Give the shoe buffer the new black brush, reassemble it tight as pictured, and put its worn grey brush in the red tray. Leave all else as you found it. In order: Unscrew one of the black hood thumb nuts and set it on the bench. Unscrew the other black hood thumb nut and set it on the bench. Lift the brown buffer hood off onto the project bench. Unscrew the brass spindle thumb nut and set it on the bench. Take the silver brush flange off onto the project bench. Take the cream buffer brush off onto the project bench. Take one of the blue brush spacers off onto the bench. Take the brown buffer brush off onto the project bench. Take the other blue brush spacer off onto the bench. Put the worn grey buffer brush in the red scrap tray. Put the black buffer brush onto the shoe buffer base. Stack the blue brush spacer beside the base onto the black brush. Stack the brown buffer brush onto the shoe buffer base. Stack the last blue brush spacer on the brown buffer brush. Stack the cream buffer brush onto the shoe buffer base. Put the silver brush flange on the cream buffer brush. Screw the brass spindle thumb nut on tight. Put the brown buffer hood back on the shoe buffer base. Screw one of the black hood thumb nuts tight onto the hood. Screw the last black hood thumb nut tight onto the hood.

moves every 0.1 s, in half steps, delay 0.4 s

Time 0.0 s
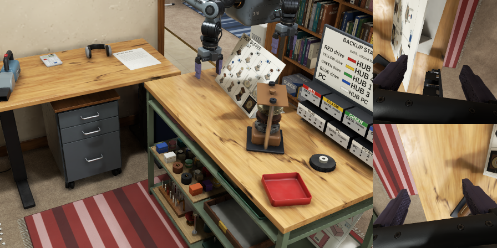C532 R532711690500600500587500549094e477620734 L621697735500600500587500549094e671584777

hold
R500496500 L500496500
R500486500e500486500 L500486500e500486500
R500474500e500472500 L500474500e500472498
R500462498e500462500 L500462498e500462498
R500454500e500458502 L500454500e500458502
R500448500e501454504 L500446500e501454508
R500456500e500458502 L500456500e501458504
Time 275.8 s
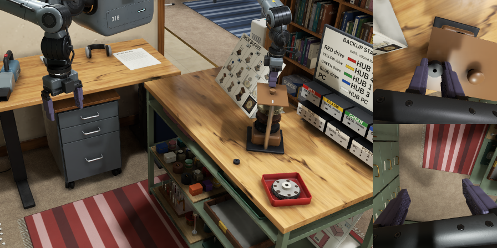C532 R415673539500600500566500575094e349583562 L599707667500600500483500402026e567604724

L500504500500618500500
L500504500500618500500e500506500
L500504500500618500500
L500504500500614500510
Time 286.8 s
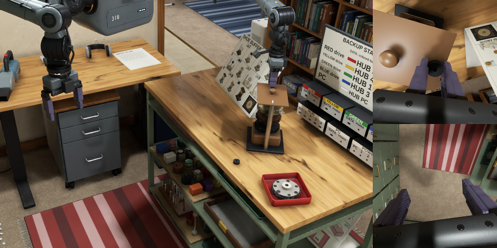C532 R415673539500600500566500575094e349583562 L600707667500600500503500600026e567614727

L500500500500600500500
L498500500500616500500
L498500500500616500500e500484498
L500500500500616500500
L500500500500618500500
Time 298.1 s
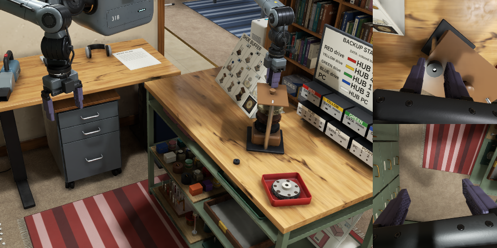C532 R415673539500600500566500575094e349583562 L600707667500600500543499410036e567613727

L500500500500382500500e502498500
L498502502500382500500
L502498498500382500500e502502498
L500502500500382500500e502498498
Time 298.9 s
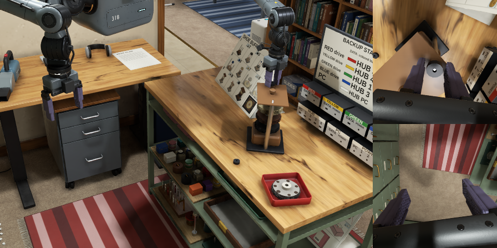C532 R415673539500600500566500575094e349583562 L600707667500600500578500562036e567613727

L498502502500464500500
L500500500500488500500
hold
hold
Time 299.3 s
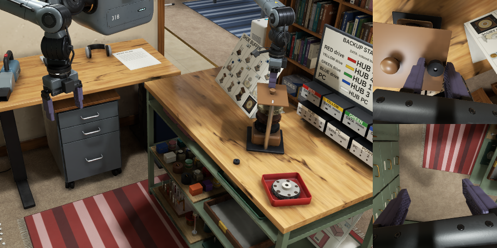C532 R415673539500600500566500575094e349583562 L600707667500600500514500599036e567614727

hold
hold
hold
L500500500500550500500
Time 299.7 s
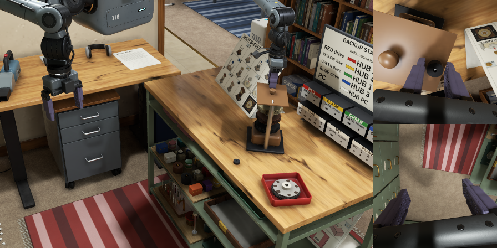C532 R415673539500600500566500575094e349583562 L600708667500600500503500600035e567615727

L500500500500598500500
L500500500500614500500e500486498
L500500500500616500500
L500500500500618500500e501484496
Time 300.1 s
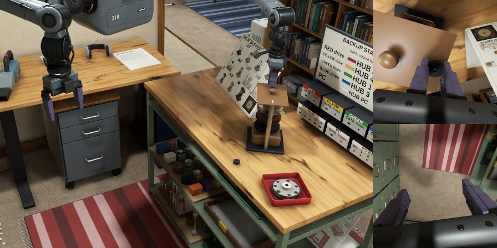C532 R415673539500600500566500575094e349583562 L600708667500600500508500600025e567615727

L500500500500616500500
L500500500500614500500
L500500500500614500500e501478496
L500500500500616500500
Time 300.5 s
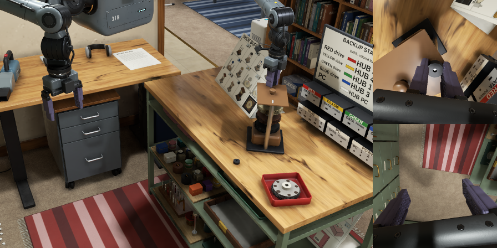C532 R415673539500600500566500575094e349583562 L600708667500600500582500558025e567613727

L500500500500616500500
L500500500500616500500
L502500500500616500500e499478494
L502500500500616500500
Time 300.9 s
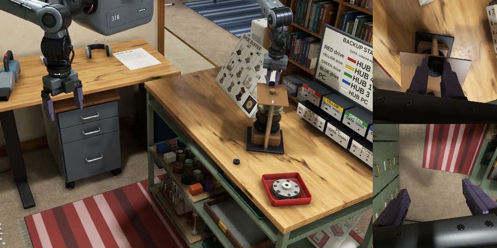C532 R415673539500600500566500575094e349583562 L599708667500600500597500474025e567609726

L502500500500616500500e500494500
L502500500500616500500
L502500500500616500500e500500502
L502500500500616500500
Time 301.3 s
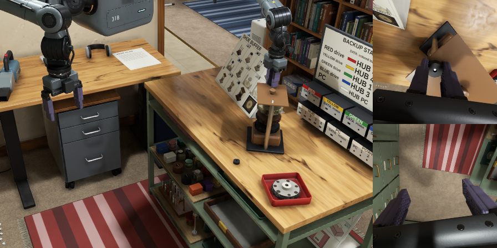C532 R415673539500600500566500575094e349584562 L599708667500600500540500408025e567605724

L502500500500616500500e501504504
L502500500500618500500
L502500500500618500500e500504502
L502500500500620500500
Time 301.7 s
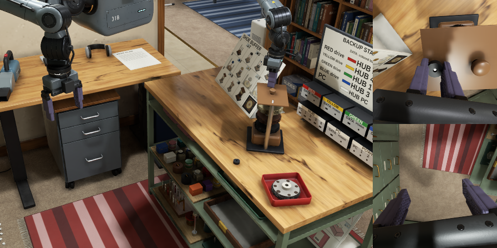C532 R415673539500600500566500575094e349584562 L599708667500600500455500411025e567604724

L500500500500616500500e500502502
L500500500500596500500
L500500500500570500500
L500500500500540500500
